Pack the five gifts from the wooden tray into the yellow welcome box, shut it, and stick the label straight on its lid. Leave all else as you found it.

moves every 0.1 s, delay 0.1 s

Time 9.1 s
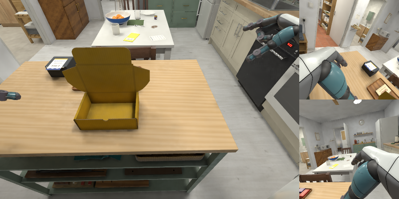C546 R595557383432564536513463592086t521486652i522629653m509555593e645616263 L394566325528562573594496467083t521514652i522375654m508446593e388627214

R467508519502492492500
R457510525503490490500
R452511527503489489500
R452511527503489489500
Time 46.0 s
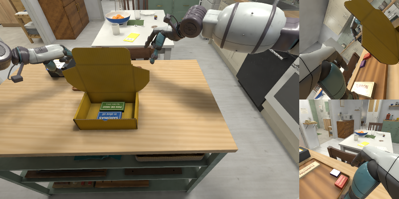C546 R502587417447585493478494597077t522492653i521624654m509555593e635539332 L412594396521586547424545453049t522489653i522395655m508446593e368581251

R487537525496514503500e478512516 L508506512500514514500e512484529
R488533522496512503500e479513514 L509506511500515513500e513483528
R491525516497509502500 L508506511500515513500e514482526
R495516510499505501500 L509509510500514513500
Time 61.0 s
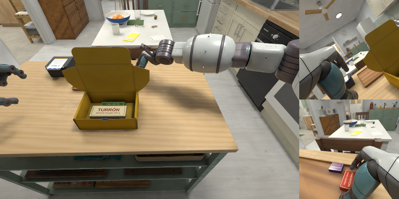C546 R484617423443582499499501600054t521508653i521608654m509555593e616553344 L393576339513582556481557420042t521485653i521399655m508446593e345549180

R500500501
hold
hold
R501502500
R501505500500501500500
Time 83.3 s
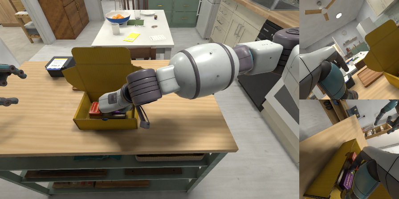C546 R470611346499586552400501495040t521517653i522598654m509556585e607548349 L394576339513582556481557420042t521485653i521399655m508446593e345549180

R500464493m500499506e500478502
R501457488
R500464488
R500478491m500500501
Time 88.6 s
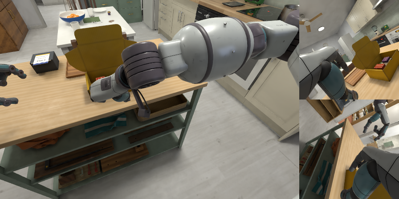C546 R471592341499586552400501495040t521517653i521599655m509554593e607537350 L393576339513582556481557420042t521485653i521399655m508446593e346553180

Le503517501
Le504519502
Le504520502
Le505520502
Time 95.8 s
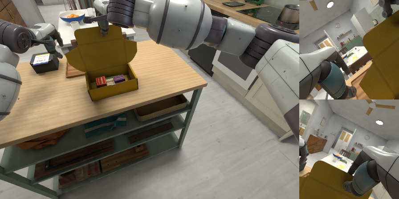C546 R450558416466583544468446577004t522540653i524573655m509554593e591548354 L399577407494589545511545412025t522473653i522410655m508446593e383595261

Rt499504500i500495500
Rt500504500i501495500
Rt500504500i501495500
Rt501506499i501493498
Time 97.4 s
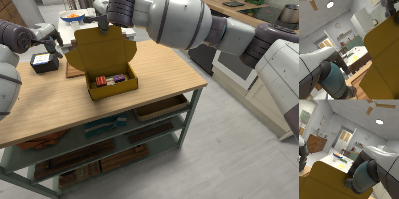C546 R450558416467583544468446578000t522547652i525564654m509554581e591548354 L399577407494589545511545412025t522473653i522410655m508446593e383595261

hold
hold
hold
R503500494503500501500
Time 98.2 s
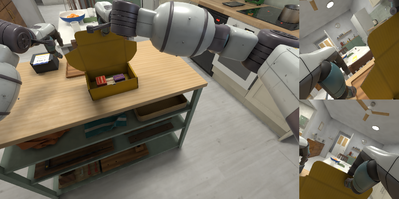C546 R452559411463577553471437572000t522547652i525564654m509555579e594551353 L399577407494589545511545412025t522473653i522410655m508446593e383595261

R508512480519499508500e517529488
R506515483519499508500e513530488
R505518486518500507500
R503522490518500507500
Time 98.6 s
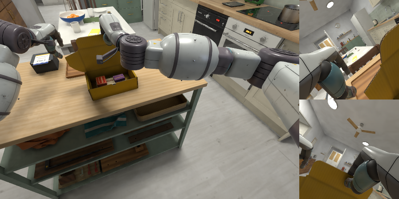C546 R455562404456556570479417552000t522548652i525565654m509555579e601563349 L399577407494589545511546412025t522473653i522410655m508446593e382595261

R502526493518500507500
R500529496518500506500e500532489
R499530500518500506500t504528487m500501499e496529490
R498531503518500506500e492529491
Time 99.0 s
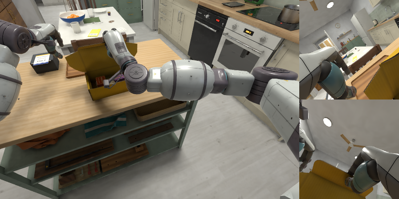C546 R457568401451531582489405529000t522550651i525567654m509555579e602576344 L399577407494589545511546412025t522473653i522410655m508446593e382595261

R497532506518500506500e489527493 L499501501
R496528508514500505500
R495522509509500503500t504531486
R496515507
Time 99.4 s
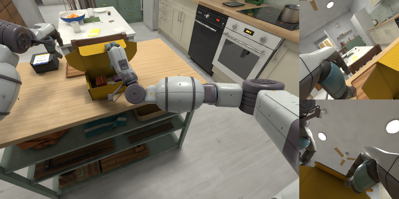C546 R456575402449506586498400506000t521548652i525566654m509556578e599586341 L399577407493589545511546412025t522473653i522410655m508446593e382595261

hold
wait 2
Rt503525490i504475489
Rt501509497i501491497
Rt500499500i499500500
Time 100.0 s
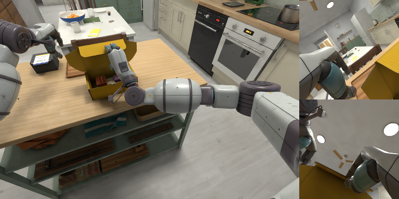C546 R456576403449503586500400503000t521548652i526566654m509556578e597588341 L399577407493589545511546412025t522473653i522410655m508446593e382595261

Ri499500500
Rt500499500
R499504502t500499500i501498499
Rt500497500i500499498
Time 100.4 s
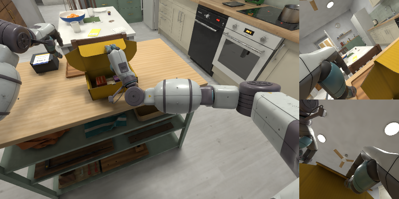C546 R456577403449504586499400504000t521547653i524571656m509556578e597588340 L399577407494589545511545412025t522473653i522410655m508446593e383595261

Rt500493500i500503498m500498503
Rt500490500i499508498m500500505
Rt500488501i499512498m500499510
Rt500488501i498514498
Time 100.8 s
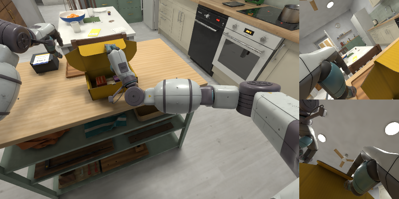C546 R456578403449505586498400505006t521541653i524578655m509555581e597588340 L399577407494589545511546412025t522473653i522410655m508446593e383595261

Rt501490500i499512498m500501505
Ri499508499m500500505
R500501501500500500500t500497500i499503500
Ri500499501
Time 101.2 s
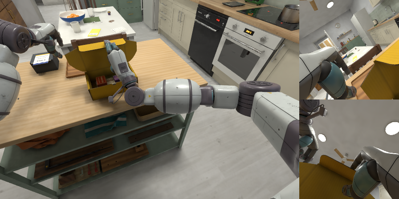C546 R455578403449505586498400505027t521528653i522596652m509555590e597588340 L399577407494589545511546412025t522473653i522410655m508446593e383595261

Ri500496501
Ri500494501
Ri500493501
Ri501492501
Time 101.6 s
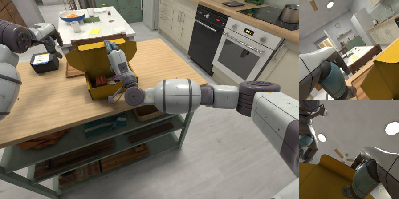C546 R455578403449505586498400505029t521527653i521596654m509554593e597588340 L399577407494589545511546412025t522473653i522410655m508446593e383595261

Ri501492501
Ri501492500
Ri501493500
Ri500494499
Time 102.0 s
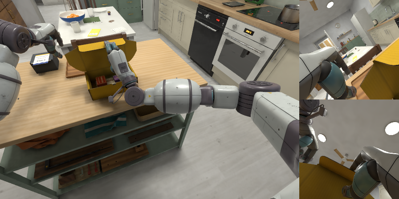C546 R455578403449505586498400505026t521527653i522591655m509554593e597588340 L399577407494589545511546412025t522473653i522410655m508446593e383595261

Ri500494499
hold
hold
hold
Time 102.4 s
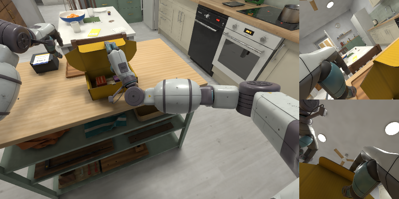C546 R455578403449505586498400505025t521527653i522589655m509554593e597588340 L399577407494589545511546412025t522473653i522410655m508446593e383595261

hold
R501496497497500499500
R504490491494500498500
R508482481490500496500
R513478472487500494500i500498499e523481499
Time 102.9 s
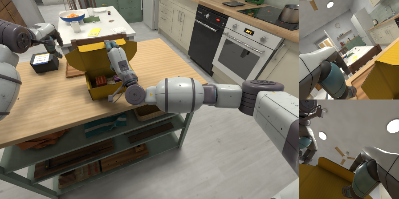C546 R457576401449511586496401511024t521527653i522587655m509554593e599587340 L399577407494589545511545412025t522473653i522410655m508446593e383595260

R522476472484501493500i500499499e529474498
R530480480483501493500e534470496
R539486496483501492500i499503501e540467492
R547491511484502491500i499504501e543461489
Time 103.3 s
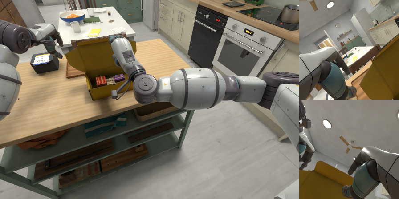C546 R467568391453535581486406533023t521527653i523585654m509554593e611577339 L399577407494589545511546412025t522473653i522410655m508446593e383595261

R549494522484502491500e544459486
R547495528484502491500e539460485
R540497533484500490500e532463486
R532500539484499489500e521467491
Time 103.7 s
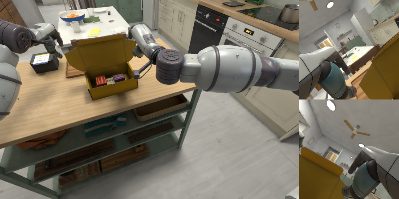C546 R487567400461558571476419553025t521527653i522589655m509554593e628561334 L399577407494589545511546412025t522473653i522410655m508446593e382595261

R520505546483497489500e507474500
R509509551484495490500e495479508
R498512553486494491500e483483516
R489513553488493492500e474485521
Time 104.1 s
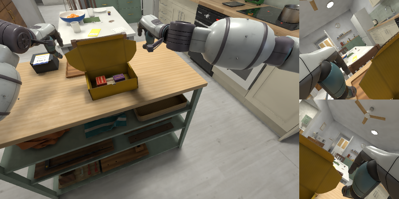C546 R494570419468578554461437567025t521527653i522589655m509554593e633550333 L399577407493589545511545412025t522473653i522410655m508446593e383595261

R483514550489492493500e469487523
R482512545491493494500e466487523
R485510534493495496500
R490507522496496497500
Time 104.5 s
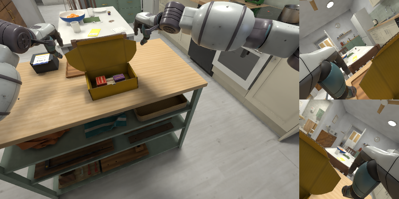C546 R488576438472588539448452571025t521527653i522589655m509554593e621544342 L399577407493589545511545412025t522473653i522410655m508446593e383595261

R495505510
hold
hold
hold
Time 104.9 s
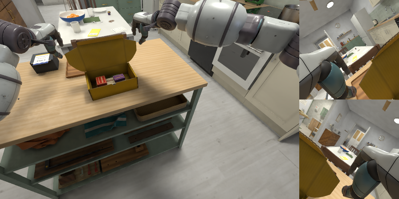C546 R486577442472589536445455570025t521527653i522589655m509554593e615542345 L399577407494589545511545412025t522473653i522410655m508446593e383595261

hold
R500500500
R500501500
hold
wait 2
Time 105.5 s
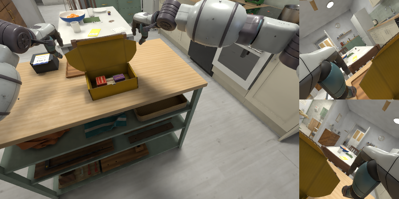C546 R486578442472589536445455570025t521527653i522589655m509554593e615543345 L399577407494589545511545412025t522473653i522410655m508446593e383595261

R498501502 L500500499500499500500
R496501504500499500500 L501499498
R492501505501498500500 L504499498501498500500
R489500503501498501500 L507499499
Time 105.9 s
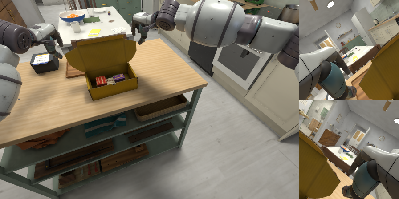C546 R485578443472589536445454570025t521527653i522589655m509554593e614543346 L399577406493589545512546412025t522473653i522410655m508446593e383595261

R487500498 L511500501
R488499493 L513499502
R492500489 L514499498
R496500486 L514499493500500499500
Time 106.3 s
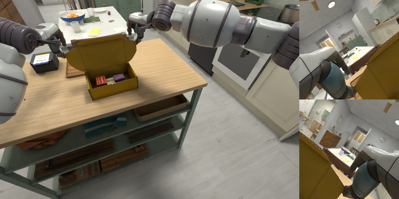C546 R480578442471589536444453569025t520527653i522589655m509554593e611544347 L403577406492589546514546412025t520473653i522410655m508446593e385596262

R498499483498499501500t503500500e508498496 L515499490500501498500
R497499482497498503500t505500500e508497496 L515499490500502496500t506499501
R496499483496497505500t508502501 L515499492501503494500t509497501
R494499484495496506500t510503501 L515499493501504492500t510496501
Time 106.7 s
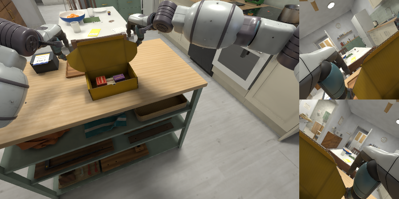C546 R480578436468589534444454568028t515524653i522589655m509554593e614543346 L408576402496589546513546412028t515476653i522410655m508446593e385598260

R493500486495496506500t509504500 L516500495501504491500t509496500
R491501488494495506500t507503500 L515500498501505491500t507496500
R490501488494494507500 L515501499501506492500
R490500489494494507500t503502500 L514500500501506492500
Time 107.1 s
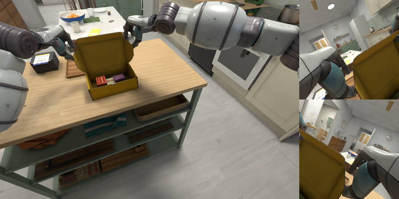C546 R476577429458588524443454568025t524527653i522589655m509554593e616543345 L415576401510588547512546412024t524473654i522410655m508446593e386601259

R490500489494494507500 L515500500501506491500t502498499
R490499491494494507500t502502500 L514499501501506491500
R491500494495495505500t501502500 L512500502501506492500t501500499
R493500496496496504500 L509500502500505494500t500501500
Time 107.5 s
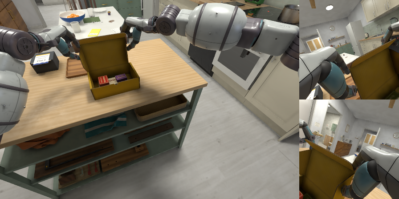C546 R472577425449585513441454567025t524527654i522589655m509554593e616543345 L421576401524585547510546412023t524471653i522410655m508446593e387603258

Rt501502499
Rt500502499 Lt499500500
Li500501500
Rm499500501
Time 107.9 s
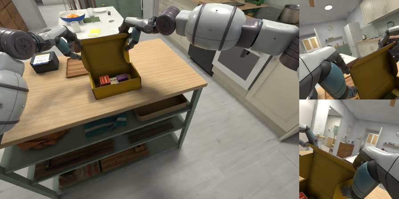C546 R471577424446584509441454566025t523527653i522589655m509554592e616543345 L423576401529584546509546411025t522473653i522410655m508446593e388603259

Rt500502500
L502500500
R501500499501500500500 L504500500
R506500498t500502500m500501501 L508501500501501500500t500499501
R511501496502500501500e511499494 L513502498503502500500
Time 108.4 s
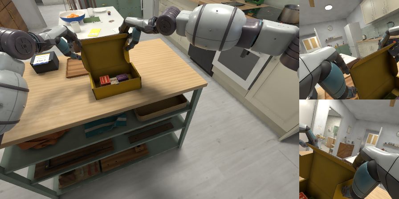C546 R471577424446583509441454566025t522526653i522589655m508554593e616543345 L424576401529584546509546412025t521473653i522411655m508446593e388603259

R516504492505500503500e517503490 L516504494505502502500
R516507487508500504500t500503500e522510486 L517507488508502503500
R514509482511500505500t500502500 L514509483511502505500t502499500i500501500
R510511480512500505500 L511513480513501506500
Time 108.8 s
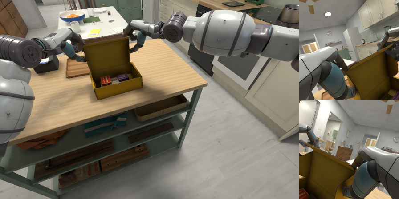C546 R477578420442580517443446562025t522528653i522590655m508555593e623545341 L429577398528580553505554416025t520473654i522410655m508446593e389608256

R508514480512499504500e517534482 L509515480513501505500i500502500
R506516482511499504500i500499500e514533483 L508517482511501505500
R506516485510499505500e511534483 L506517485510501504500
R506518487509498505500t501499500 L506518486509501504500t502500499i500502500
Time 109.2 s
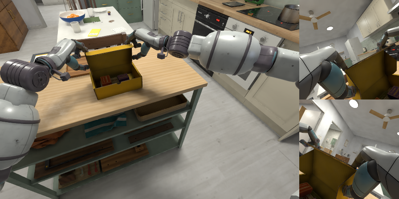C546 R480583412437572529446433551024t521528653i522590655m508555593e630557334 L433582391523572565499567426024t521472654i522410655m508446593e391618243

R506519488510498503500 L505519486509502504500i500502500
R506521487511497501500 L505521486509503506500
R506518488511497497500t501499500 L504518487506503510500t502501500i500502500
R505514490511497491500i500498499 L503514489501504515500
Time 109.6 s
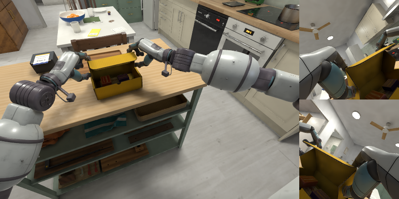C546 R483591407434565537447425538025t521527653i522591655m508555593e634572326 L434590385519565573492576435024t522472653i522411655m508446593e392624232

R504509492511497487500i500497499 L502509491498503517500t500501501
R504506493509498485500 L501507492496502517500
R504505492508500484500i500499500 L503506491495500517500i500502499
R505504492509502485500t500504500i500497500m500499499 L504504491495498518500t499500500
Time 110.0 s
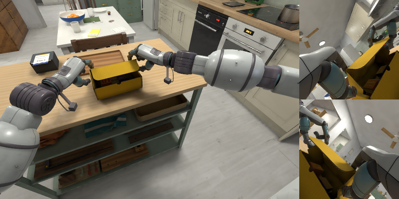C546 R485594404445570545432431525026t521526653i522590654m508555593e636567326 L435593382505570571472569434025t522474654i522411655m508446593e385619229

R503506490509504485500t501508499i501493499m500499496 L506506491496496517500
R503507490510506486500t500499500i500499500m500499500 L506505492497495517500
R502506492508506489500i500499500m500500501 L505505493498495514500i500501500
R501505494506504492500 L503504495499495510500
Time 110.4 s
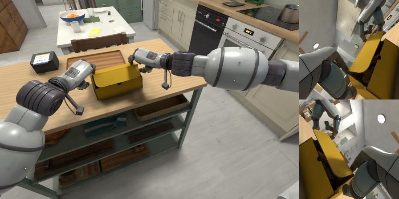C546 R487596401461572557422441521020t522531653i522589654m508554591e637561328 L436596378486573567461558429025t522474653i522412654m508446593e384618232

R500502496503502495500 L502503497499497505500i500499500
R500501498 L501501499
Ri500497500
hold
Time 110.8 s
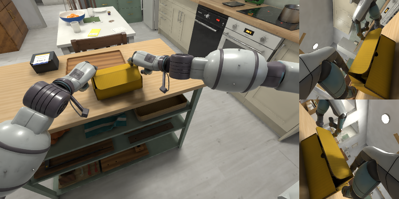C546 R488598400469572562418446521026t521527653i522591655m508554593e636561328 L437597377477572565459554426025t522474653i522411654m508446593e386619233

Rt500498500i500498500
R500498502500500500500t500495500i500502499 L500497502
R501493506 L499493504
R502485513i500503499 L497485508e494489511
R502479520i500502500 L494479512
R502476527 L488477516
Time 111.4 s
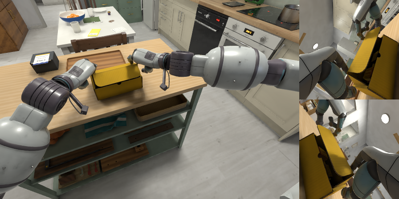C546 R488595402469572562418446521032t521522653i522593654m508554593e636559329 L436593378476572565459554426025t522474653i522411654m508446593e385617235

R502476531 L481479518
R502477533498501500500 L473483517499501499500
R499476533496503501500e488480513 L468489515498502498500
R485473526493506501500e477481520 L474500514495504495500
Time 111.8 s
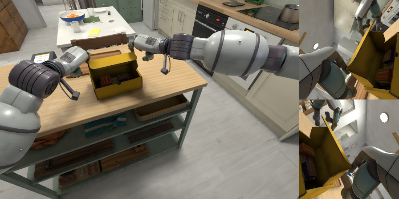C546 R489585415469572562418447522033t521522653i522595654m508554593e633553332 L429585385477572565459553426025t522474653i522411654m508446593e381609241

R468468517490509501500e465484527 L485510514492507491500
R457468510487511500500 L492516515491508488500
R455468508486511501500 L494517516491508488500
R456470503486511501500 L496517516490509488500
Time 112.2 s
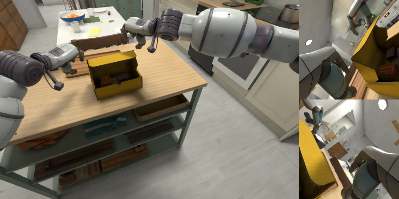C546 R478573423475580554422450538033t521522653i522595654m508554593e620545343 L421588391491580559458551424025t522474653i522411654m508446593e375601243

R459475498486512501500e452486523 L497516515490509488500
R463482491486512501500e455486519 L496516515491509488500
R467488486486512501500e459489515 L496518515491508488500
R470495480486512501500e463493512 L496517516490508489500
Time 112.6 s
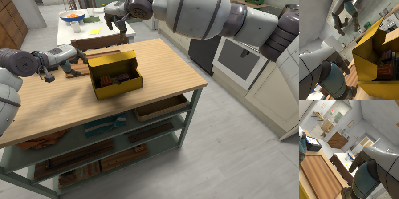C546 R461563422482590539431460560033t521522653i522595654m508554593e600540352 L421595397512587547457547423025t522474653i522411654m508446593e375596249

R473500475486512501500e466494510 L497517517490508489500
R477505470486512501500 L497519517490508489500
R480509465485512501500 L498520515491508489500
R483514462486511501500 L502519511493506491500
